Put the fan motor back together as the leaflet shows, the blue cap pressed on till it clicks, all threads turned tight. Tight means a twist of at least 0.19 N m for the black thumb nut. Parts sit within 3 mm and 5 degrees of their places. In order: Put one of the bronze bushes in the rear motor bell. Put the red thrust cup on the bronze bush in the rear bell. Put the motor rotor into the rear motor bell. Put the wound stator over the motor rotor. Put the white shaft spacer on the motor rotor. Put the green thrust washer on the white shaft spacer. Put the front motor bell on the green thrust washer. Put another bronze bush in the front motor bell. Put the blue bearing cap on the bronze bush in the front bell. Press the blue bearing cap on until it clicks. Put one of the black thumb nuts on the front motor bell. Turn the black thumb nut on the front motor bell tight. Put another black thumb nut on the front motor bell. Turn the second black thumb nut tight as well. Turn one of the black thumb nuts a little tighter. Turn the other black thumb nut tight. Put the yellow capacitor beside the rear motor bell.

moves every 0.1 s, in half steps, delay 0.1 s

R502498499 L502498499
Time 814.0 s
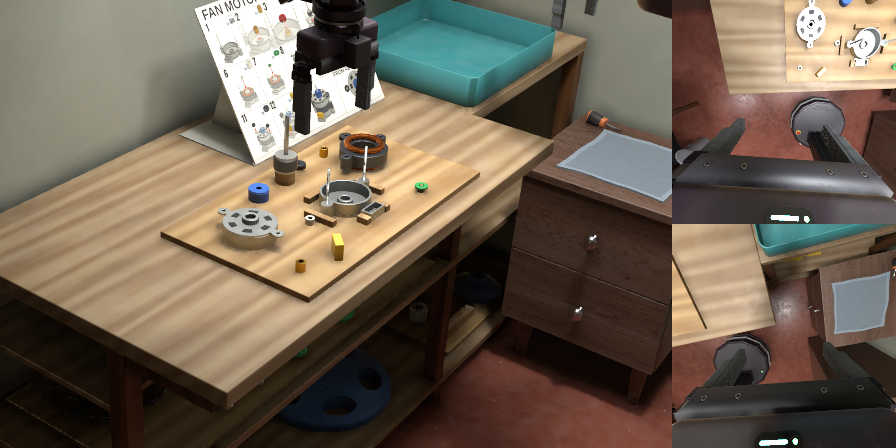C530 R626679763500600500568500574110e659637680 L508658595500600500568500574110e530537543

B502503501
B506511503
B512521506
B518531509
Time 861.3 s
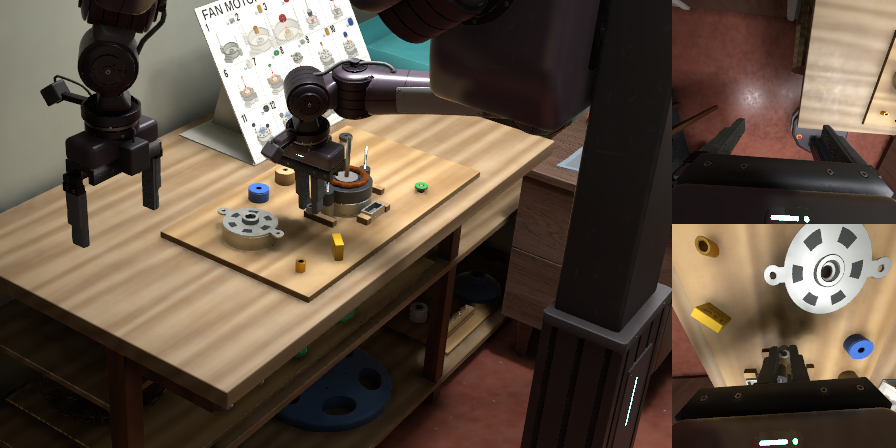C530 R504726656507599511417500556015e588664636 L442678552500600500558500581110e470557504

R520406520
R530410533
R543422547
R550440554
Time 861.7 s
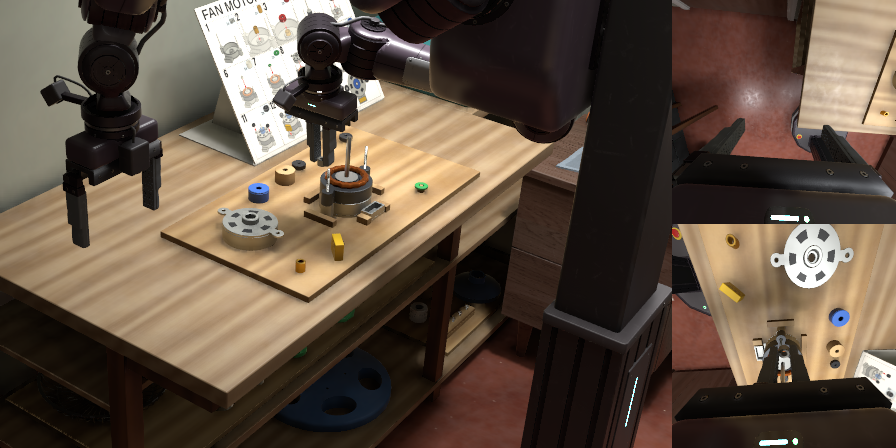C530 R508706662507599511417500556015e589665630 L442678552500600500558500581110e470557504

R550460554
R541478543
R526492530
R516498517
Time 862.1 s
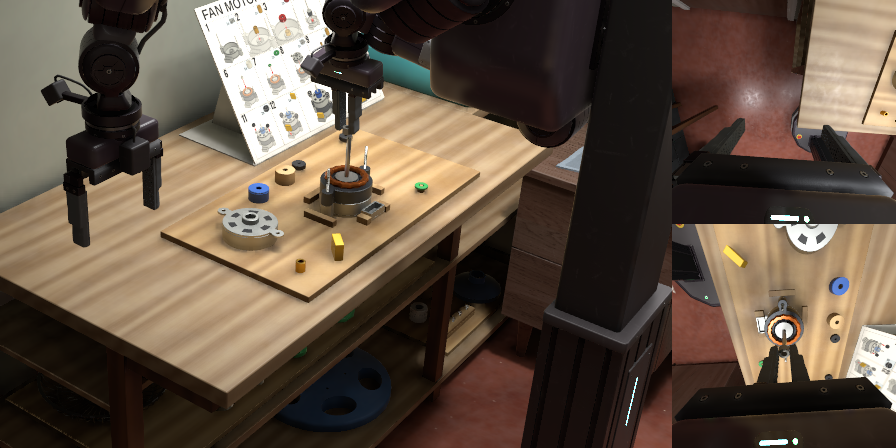C530 R517698672507599511417500556015e591665627 L442678552500600500558500581110e470557504

hold
hold
hold
hold
hold
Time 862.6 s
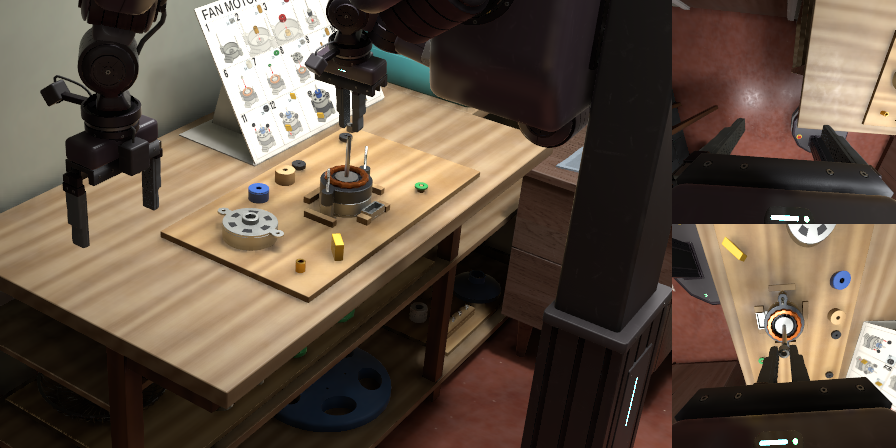C530 R519698674508599511417500556015e591665627 L442678552500600500558500581110e470557504

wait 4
R500504500
R499508498
R499510498
R500512500
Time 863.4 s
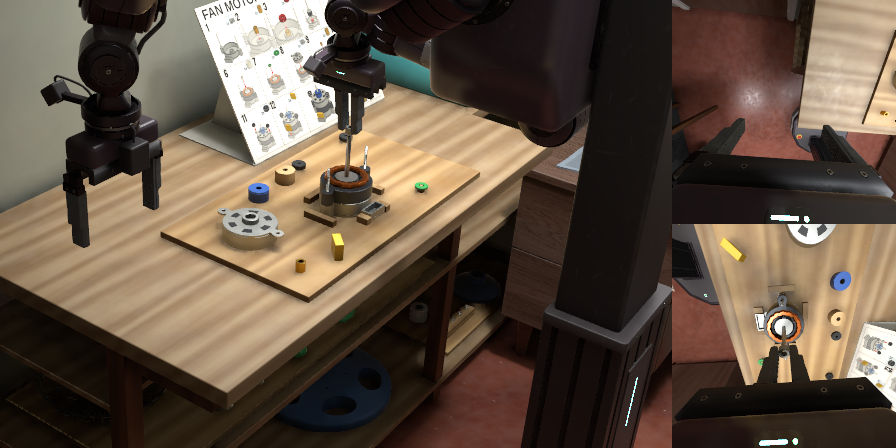C530 R518699673508599511417500556015e591665627 L442678552500600500558500581110e470557504

R503512501
R503516501
R504528500
R503540501
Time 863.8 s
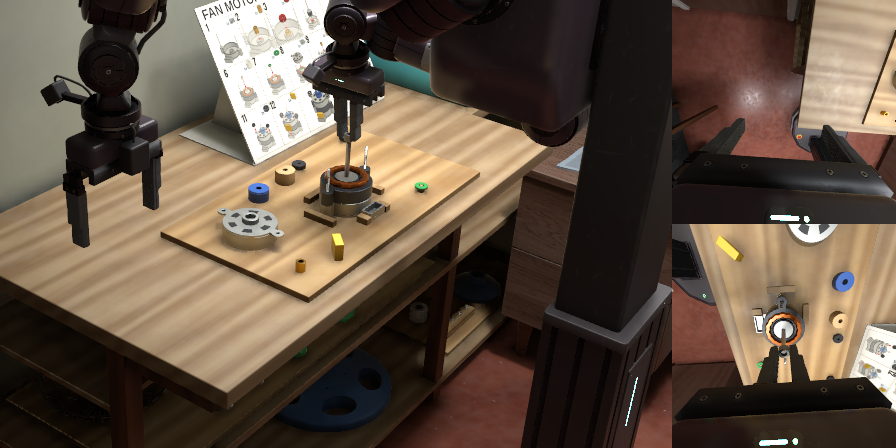C530 R518702673508599511417500556015e592665628 L442678552500600500558500581110e470557504

R503546501
R503548501
R503546501
R503542501
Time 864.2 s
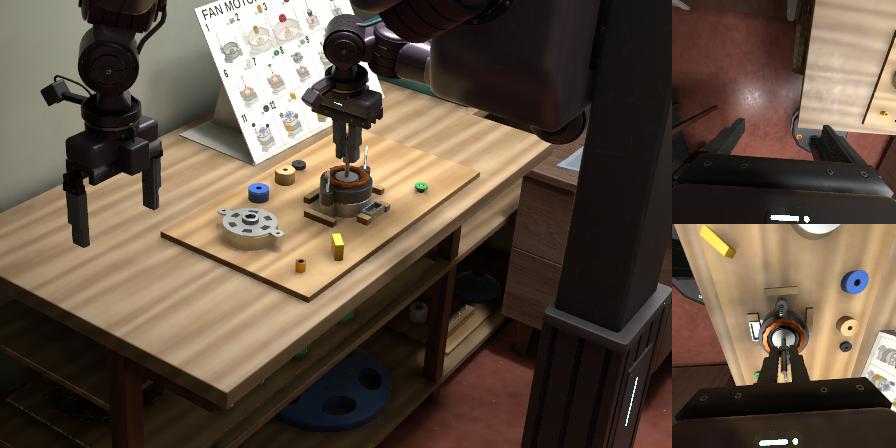C530 R518714674508599511417501556015e595665631 L442678552500600500558500581110e470557504

R503530501
R503516501
R502506499
hold
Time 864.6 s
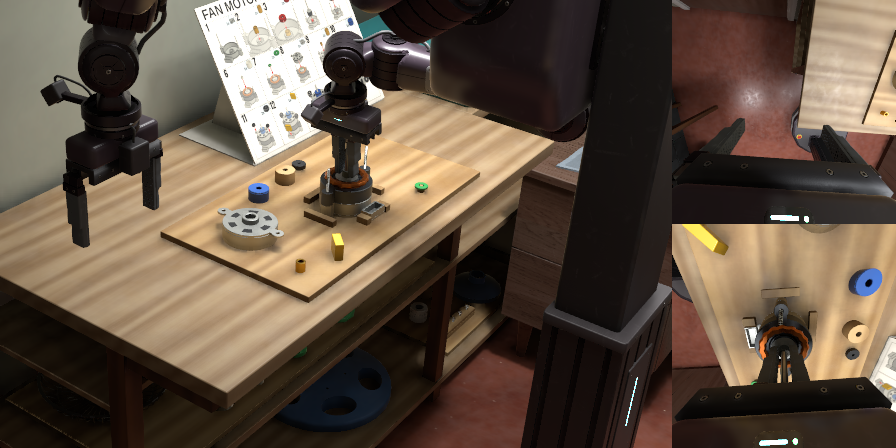C530 R518719674508599511417500556015e596665633 L442678552500600500558500581110e470557504

hold
R503502501500500500515
hold
hold
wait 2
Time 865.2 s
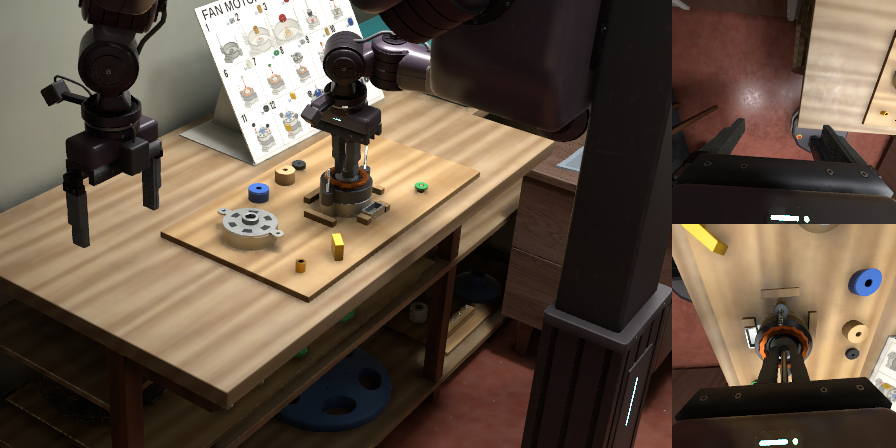C530 R518719674508599511417500556017e596665633 L442678552500600500558500581110e470557504

hold
R504490500
R504474500498502501500
R509460509496506502500
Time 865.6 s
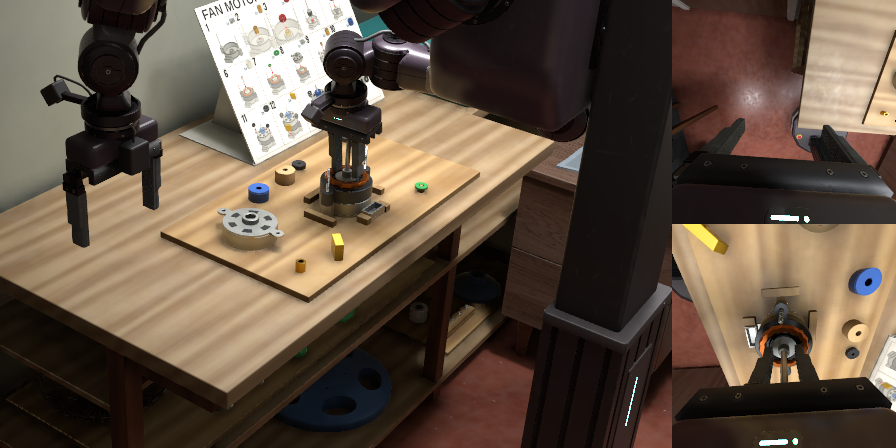C530 R518718674508599511417500556030e597665633 L442678552500600500558500581110e470557504

R520450526497510503500
R537456545497512503500
R557474558495516504500
R574496559494516505500
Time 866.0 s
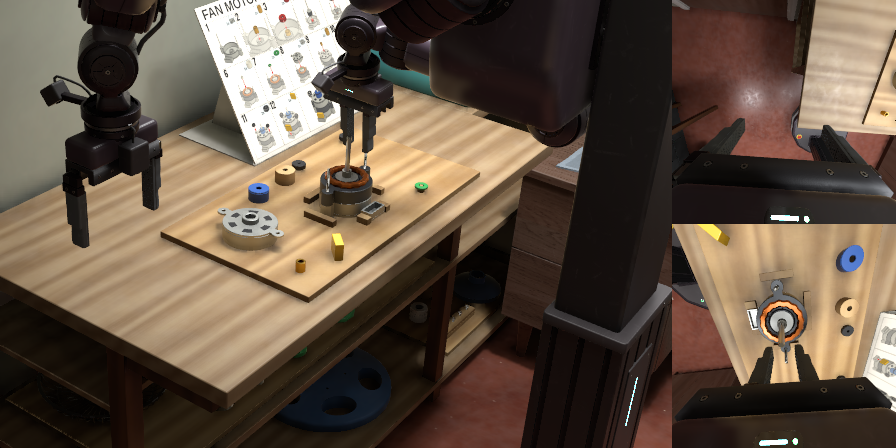C530 R524709681506600508422500563030e594665628 L442678552500600500558500581110e470557504

R587512549495514504500
R593524531497514503500
R591536512495516504500
R577548501495514504500
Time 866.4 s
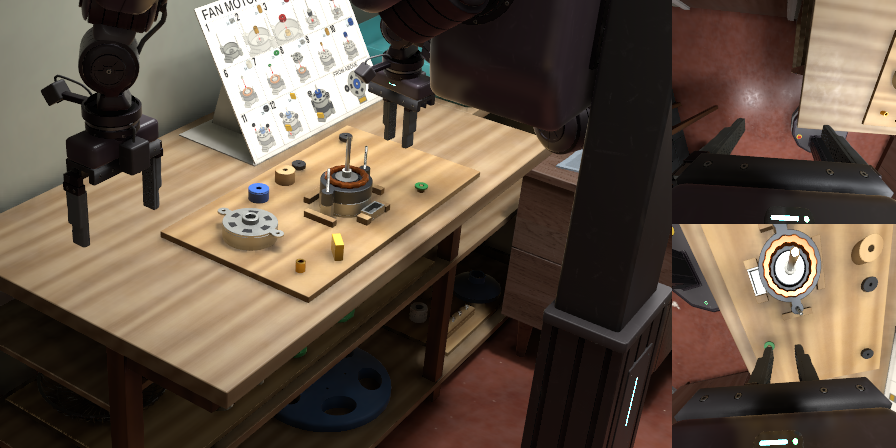C530 R543713690503600503430500571030e597665621 L442678552500600500558500581110e470557504

R556556497497512503500
R534552498499510503500
R516540502498508501500
R507524501
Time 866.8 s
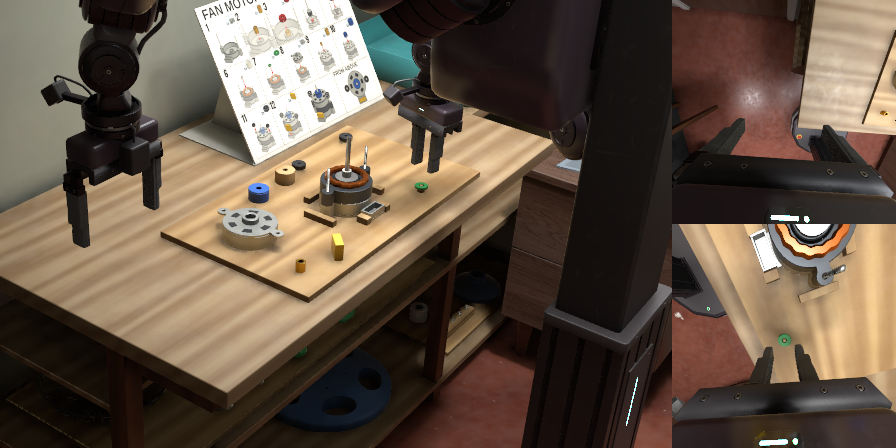C530 R553724689500600500437500577030e601664615 L442678552500600500558500581110e470557504

hold
hold
hold
R502500499
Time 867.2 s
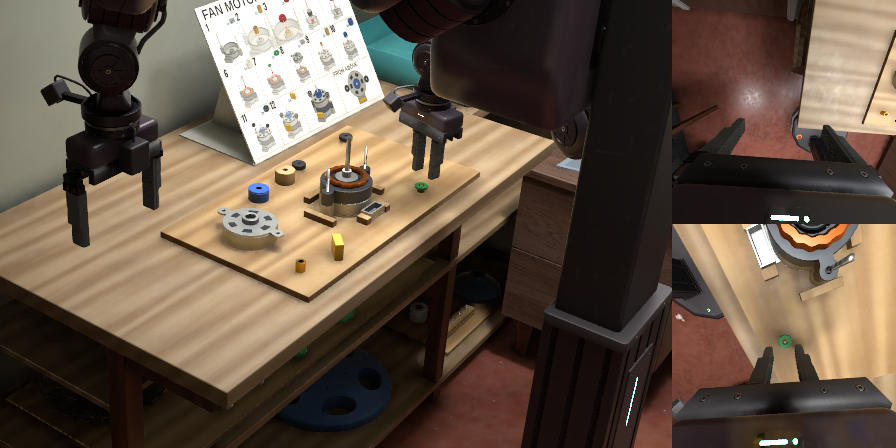C530 R554726690501600500437501578030e602664615 L442678552500600500558500581110e470557504

R500504500501500502508
R497518499
R496532500500500500500
R498532501
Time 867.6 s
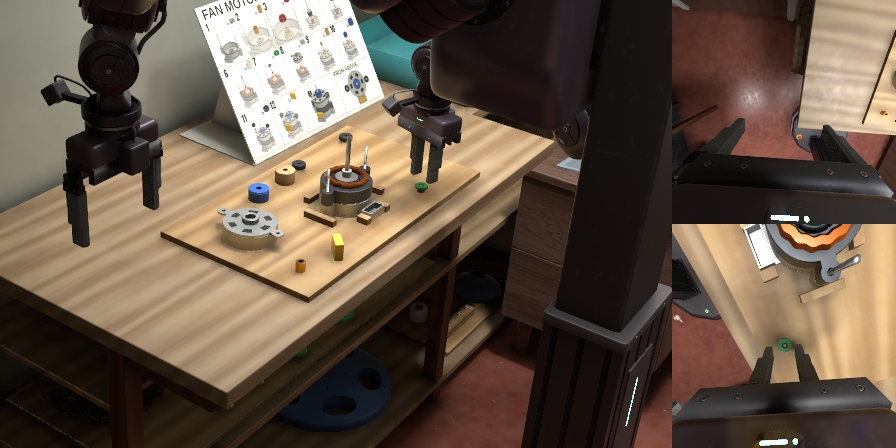C530 R553729689500600500437500578030e603664616 L442678552500600500558500581110e470557504

R500524500
R503512501
hold
hold
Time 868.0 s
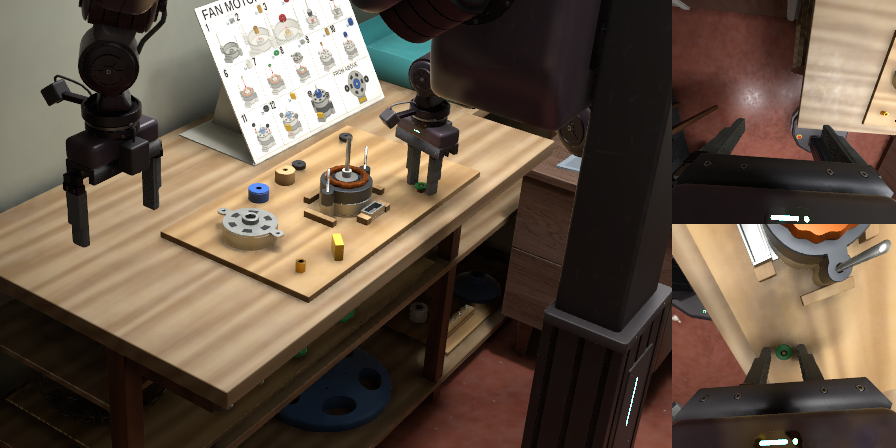C530 R553734689500600500437500578038e604665618 L442678552500600500558500581110e470557504

hold
R502500499
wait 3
R502498499500500500482
hold
hold
R503500501
hold
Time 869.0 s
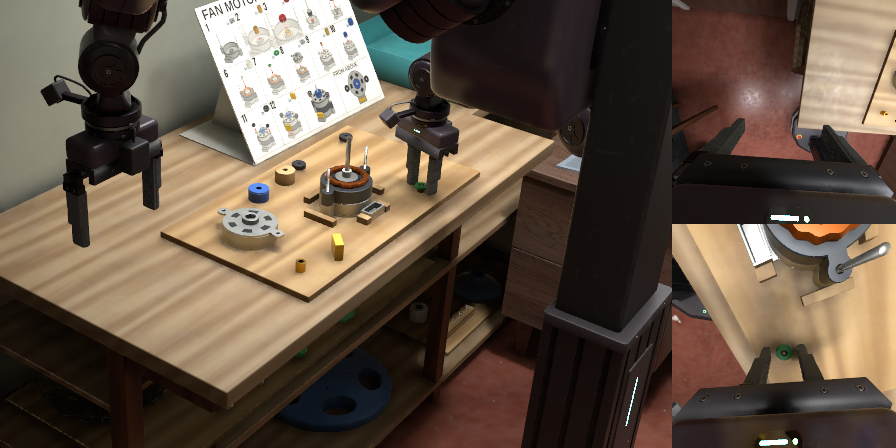C530 R552733689500600500437500578037e604665618 L442678552500600500558500581110e470557504

hold
R502496499
R500486500
R493472494
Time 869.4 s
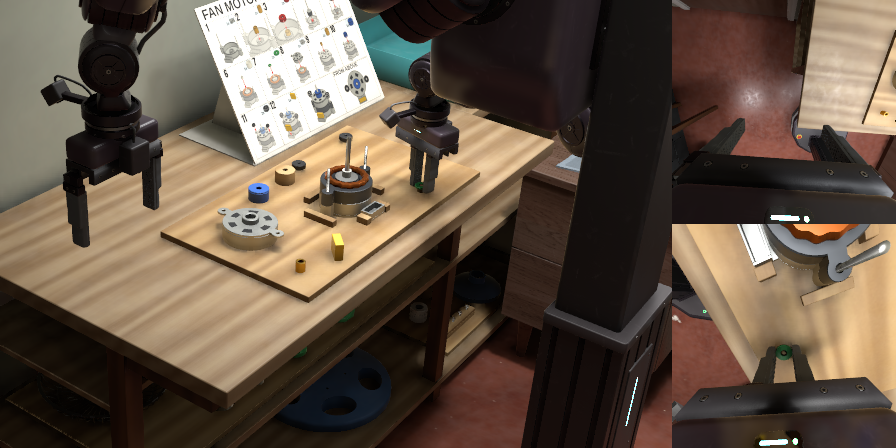C530 R553733689500600500437500578023e604665618 L442678552500600500558500581110e470557504

R480454489
R464440483
R450432476
R439428472
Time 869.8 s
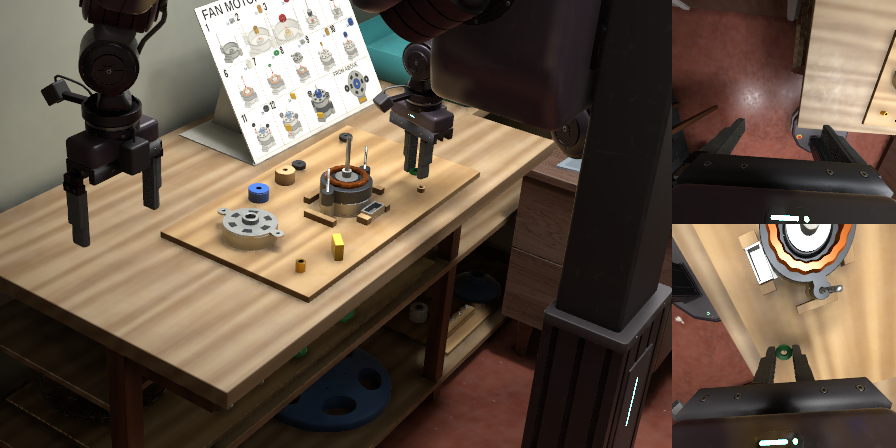C530 R549726688500600500437500578023e601665616 L442678552500600500558500581110e470557504

R433428468
R432428467
R433430468
R439442471
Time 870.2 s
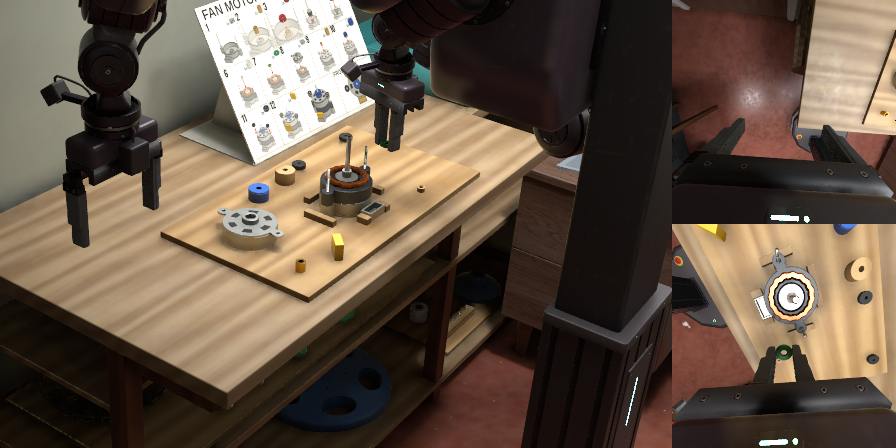C530 R533708680500600500437500578023e595665617 L442678552500600500558500581110e470557504

R447464474
R461486480
R478504490
R491510495
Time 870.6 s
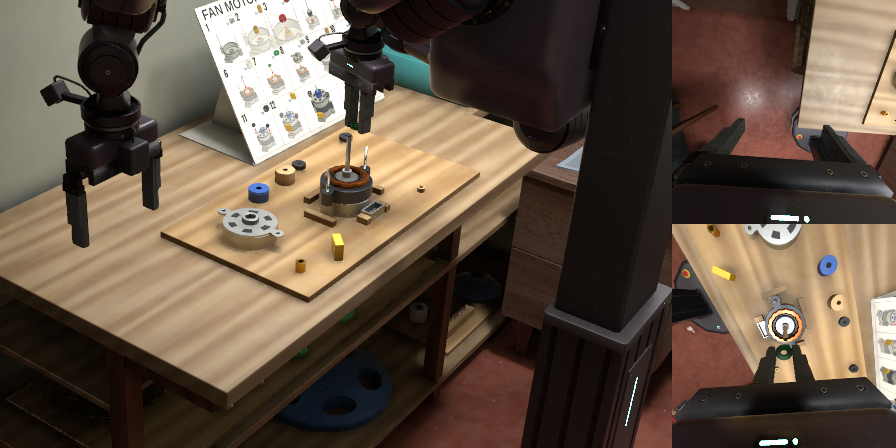C530 R520699674501600500437500578023e589665620 L442678552500600500558500581110e470557504

hold
hold
hold
hold
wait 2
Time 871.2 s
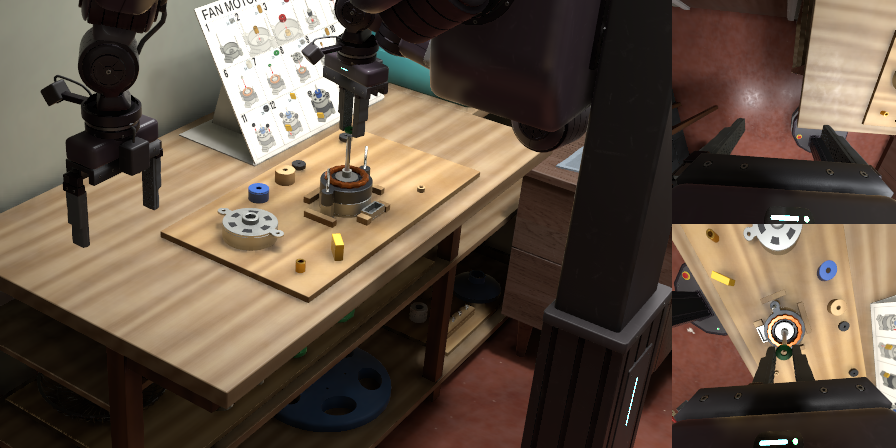C530 R519700674500600500437500578023e589665621 L442678552500600500558500581110e470557504

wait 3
R500504500
R497508499
R498510501
R500512500
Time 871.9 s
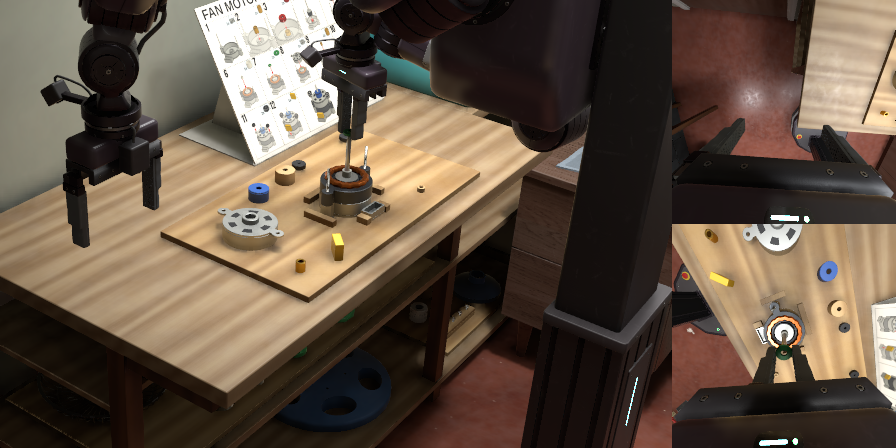C530 R518701674501600500437500578023e589665621 L442678552500600500558500581110e470557504

R502516499
R504522500
R503534501
R503546501
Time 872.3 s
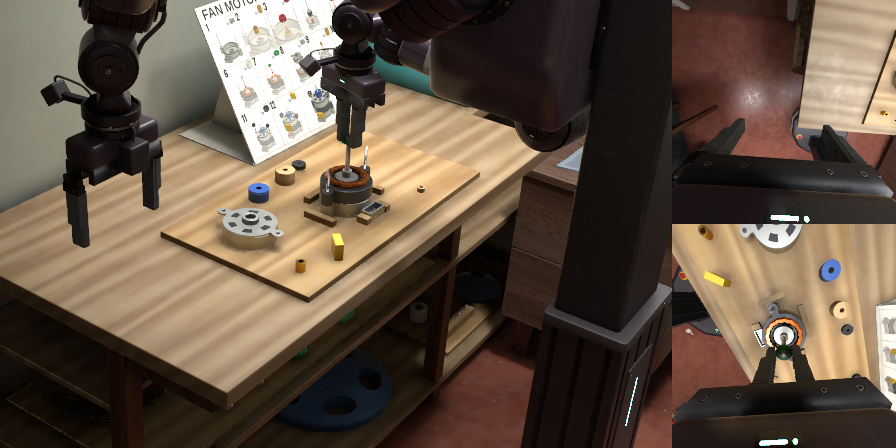C530 R518705674500600500437500578023e590665622 L442678552500600500558500581110e470557504

R503550501
R503548501
R504534500
R504520500
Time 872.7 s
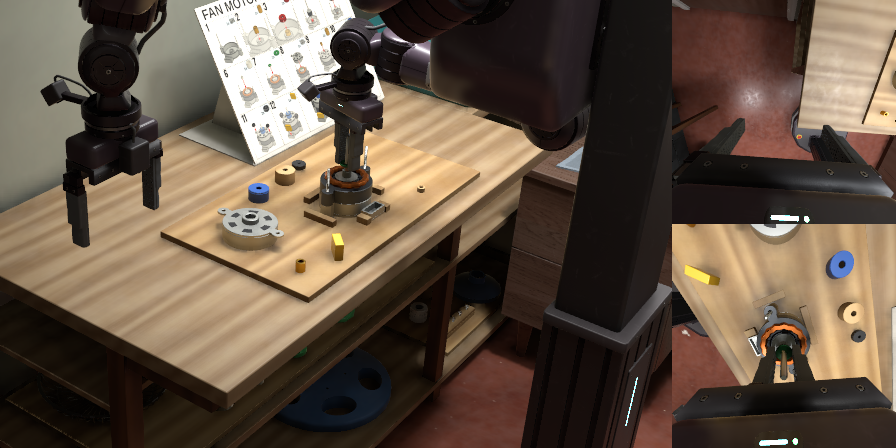C530 R518717674501600500437501578023e592665624 L442678552500600500558500581110e470557504

hold
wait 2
R503500501500500500540
R503500501500500500540
R503500501500500500540
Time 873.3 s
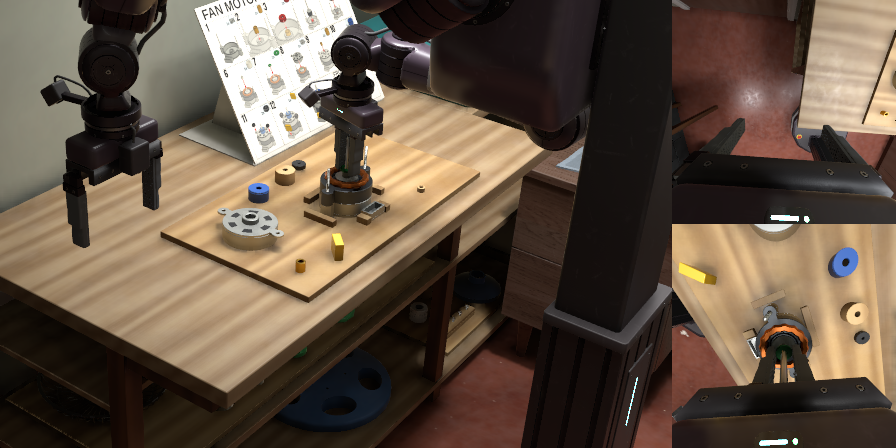C530 R518719674500600500437500578023e593665625 L442678552500600500558500581110e470557504

R503500501500500500540
R502500499500500500540
R502500499500500500540
R503498501500500500540
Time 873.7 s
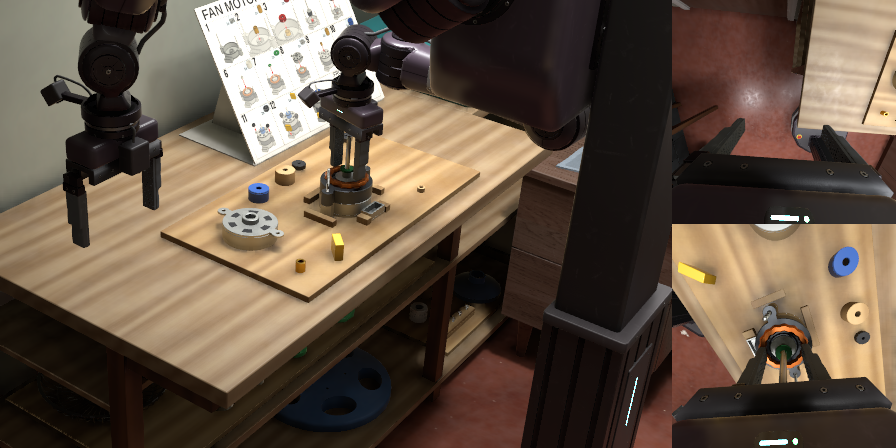C530 R518719674501600500437500578057e593665625 L442678552500600500558500581110e470557504

R503498501501500502540
R502498499501500502529
hold
hold
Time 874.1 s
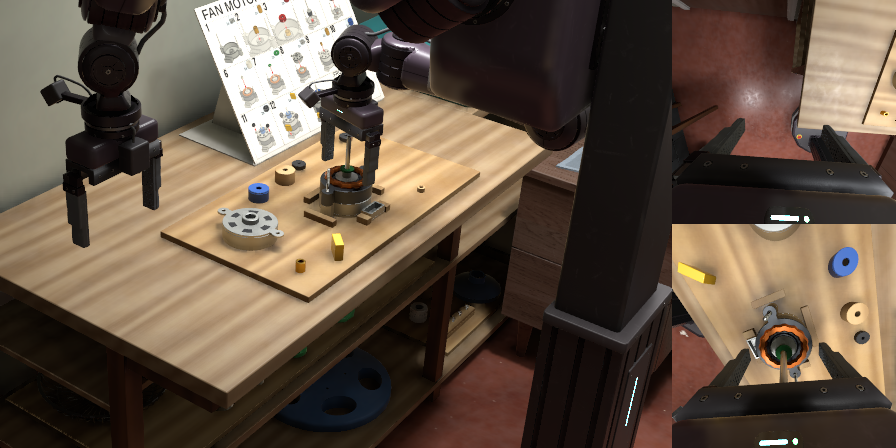C530 R518719674500600500437500578098e594665625 L442678552500600500558500581110e470557504

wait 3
R503500501
R500498500
R496490495498502501500
R488482488498506501500e479498498
R478480481500514500500
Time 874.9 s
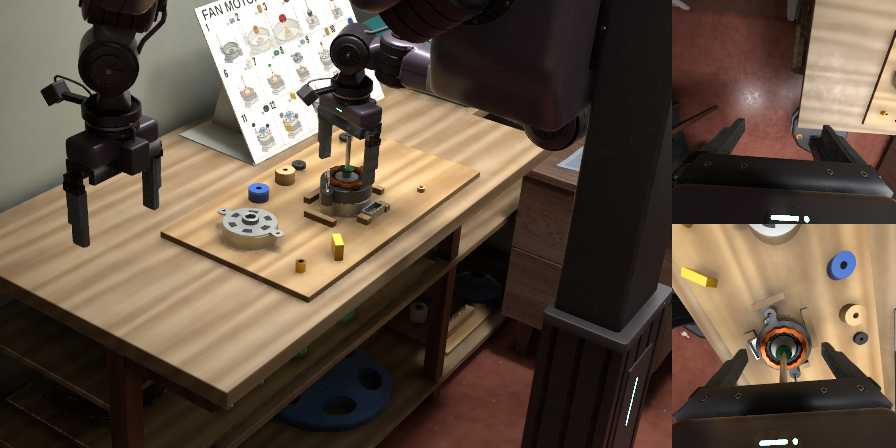C530 R517717673500600500438500579106e593665624 L442678552500600500558500581110e470557504

R472484477500522500500
R465496470500528500500
R456504465500532500500
R449510459500534500500
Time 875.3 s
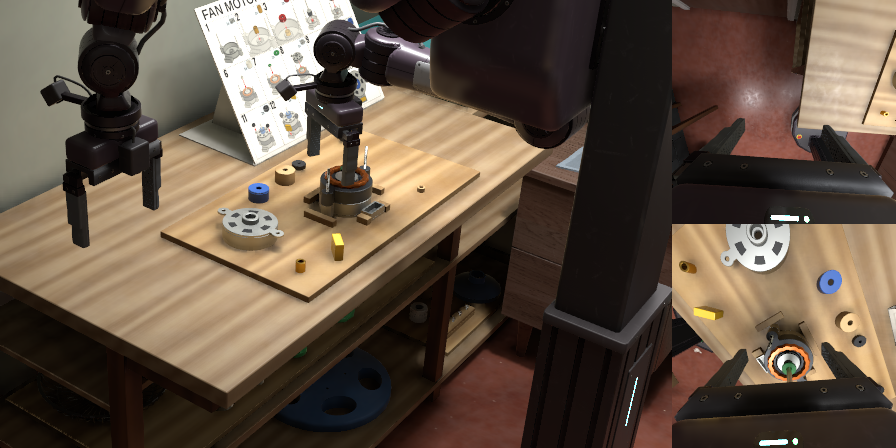C530 R509715667500600500454500589106e590665625 L442678552500600500558500581110e470557504

R442512454500536500500
R439514451500536500500
R439512451501534502500
R440512450501534502500
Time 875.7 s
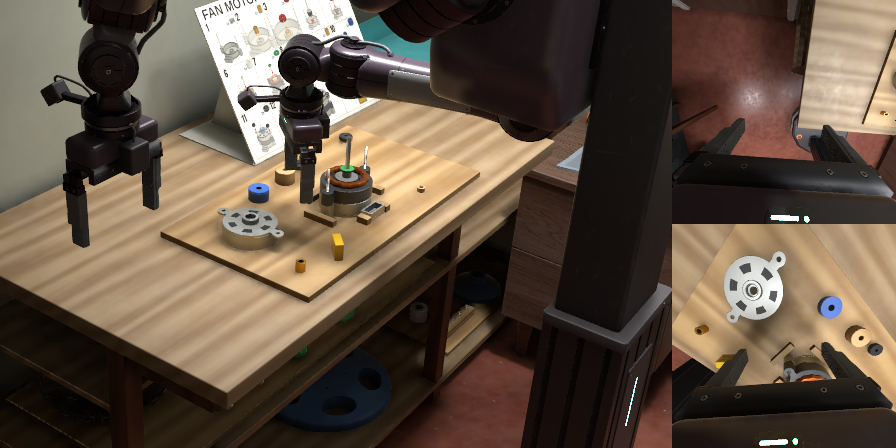C530 R496718657501600500480500598106e583664629 L442678552500600500558500581110e470557504

R444512453498532501500
R448510457498530501500
R456508465501526502500
R472504476501516502500
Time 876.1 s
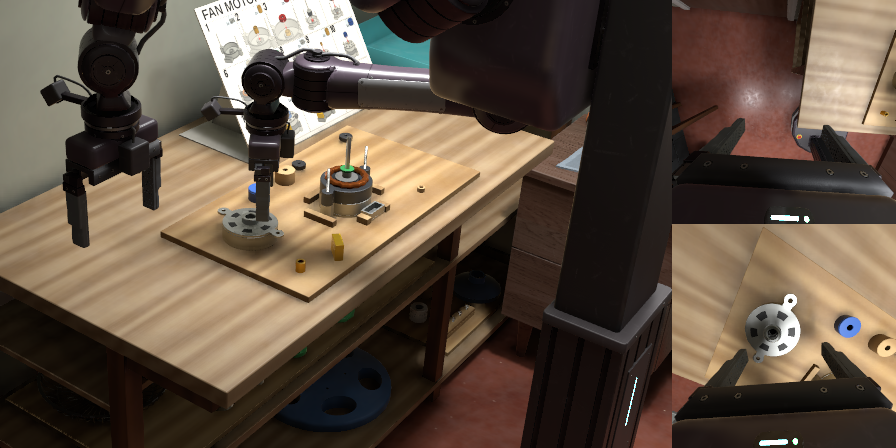C530 R485721648501600500501500600106e573661630 L442678552500600500558500581110e470557504

R485502487499508503500
R495500494498504501500
hold
hold
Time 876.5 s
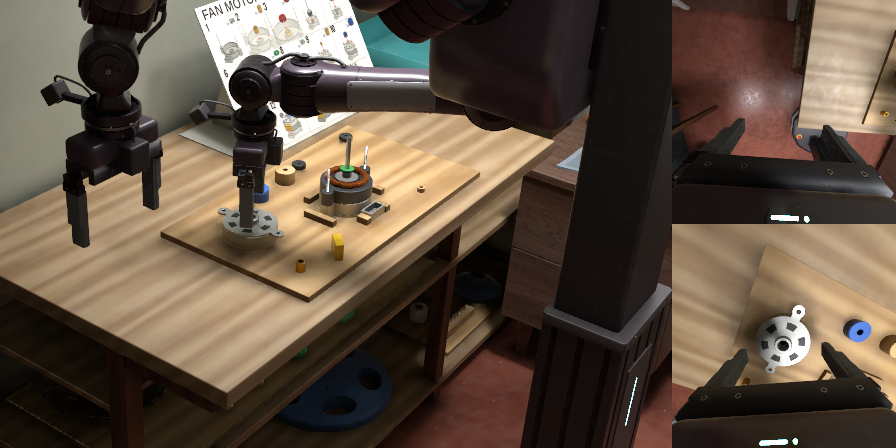C530 R480722644500600500510500599106e569660629 L442678552500600500558500581110e470557504

hold
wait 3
R502522499
R499544498500502500500e487494510
R497544499
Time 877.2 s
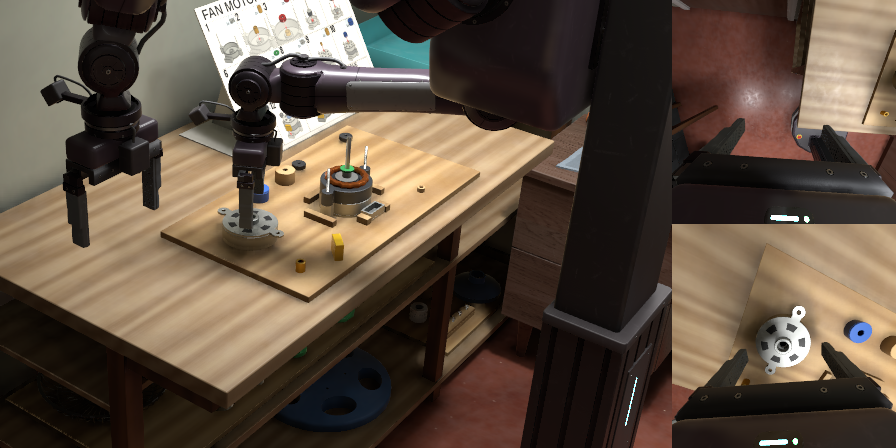C530 R480724644500600500510500599106e569660629 L442678552500600500558500581110e470557504

R500534500
R502518499
hold
hold
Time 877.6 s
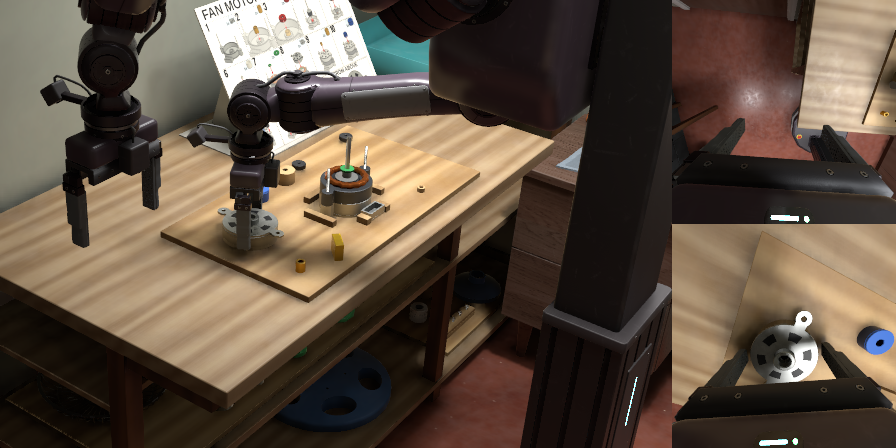C530 R479732644501600500511500599106e567659631 L442678552500600500558500581110e470557504

hold
R503498501500500500460
R503498501500500500460
R503498501501500502460
hold
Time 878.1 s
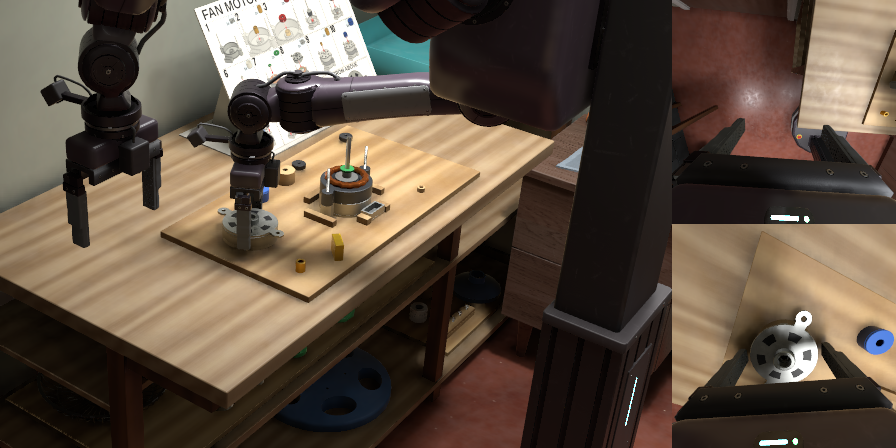C530 R479732644501600500511500599106e567659631 L442678552500600500558500581110e470557504

R504498498500500500460
R502498499500500500490
R502498499500500500490
R503498501500500500490e493496510
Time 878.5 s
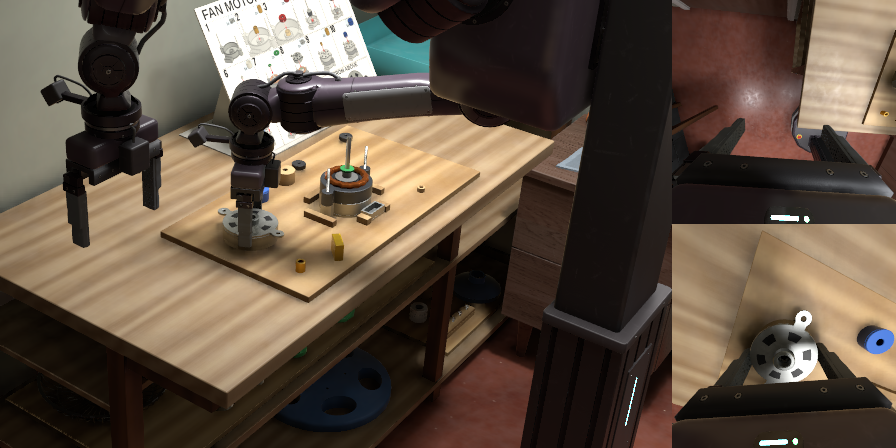C530 R479732643500600500511500599089e567659631 L442678552500600500558500581110e470557504

Re490494517
Re489494520
R503498501e487492521
Re485490524
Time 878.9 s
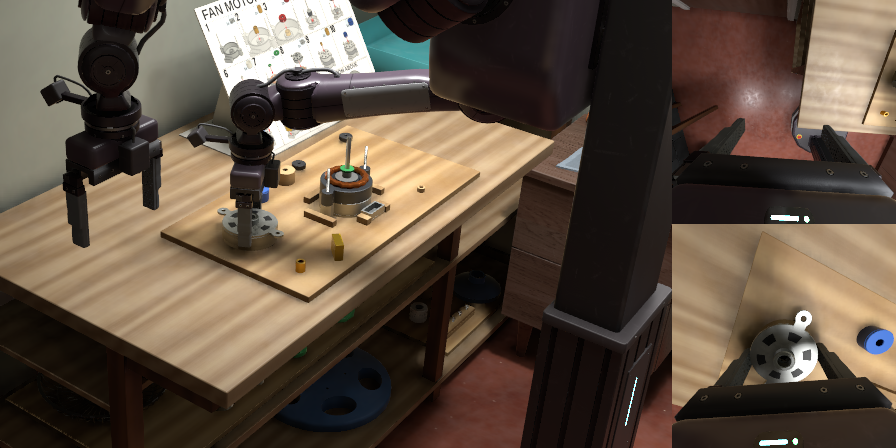C530 R479732643500600500511500599089e567659633 L442678552500600500558500581110e470557504

Re483488525
Re480486524
Re479484527
Re476482528
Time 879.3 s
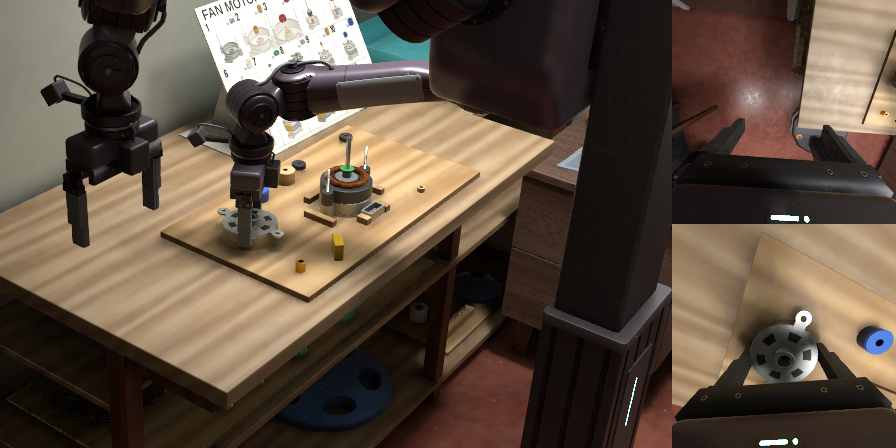C530 R479732644500600500511500599089e564657639 L442678552500600500558500581110e470557504

R502498499e474480529
Re474476529
Re472474530
Re472472530
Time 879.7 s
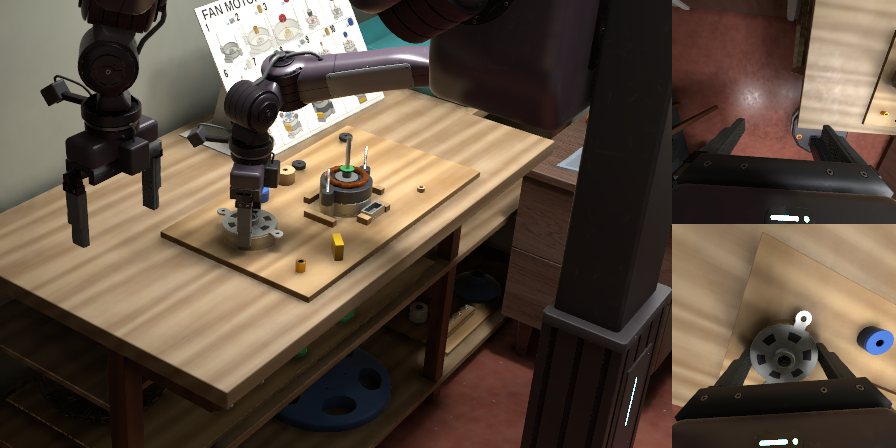C530 R479732643500600500511500599089e560653645 L442678552500600500558500581110e470557504

Re474470529
Re473468527
Re472468526
Re473468523
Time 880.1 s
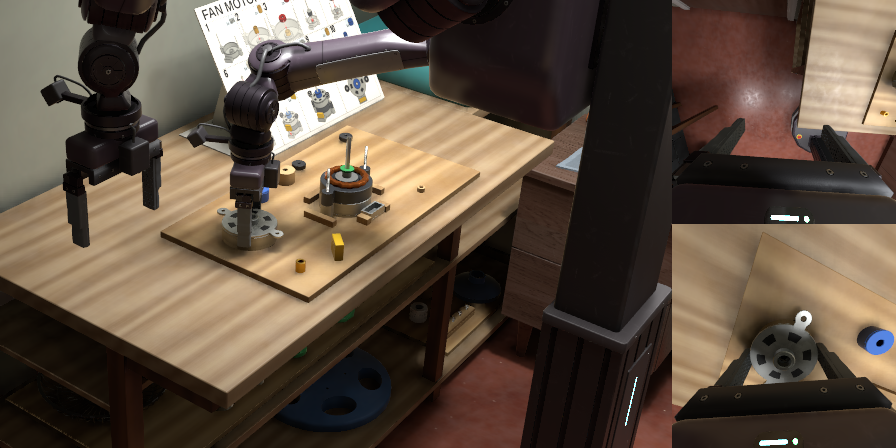C530 R479732643500600500511500599089e555647652 L442678552500600500558500581110e470557504

Re474468520
Re475468518
Re474466516
Re475466513
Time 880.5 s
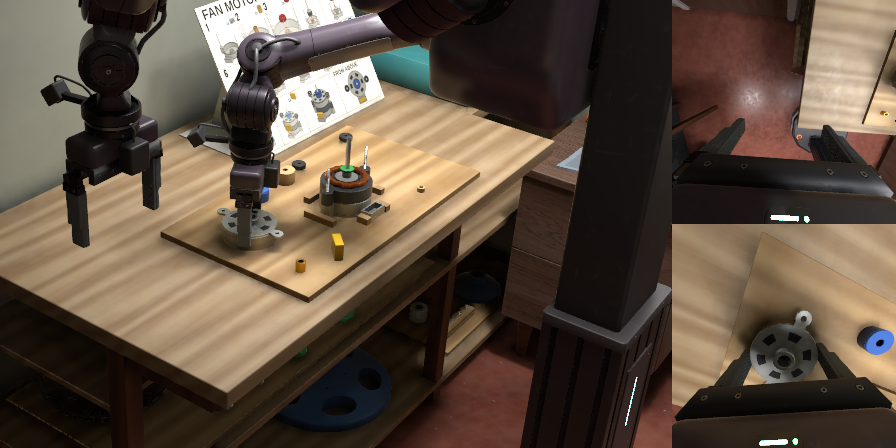C530 R479732643500600500511500599089e551641657 L442678552500600500558500581110e470557504

Re475466509
Re475466507
Re474466505
R504496498e476468504
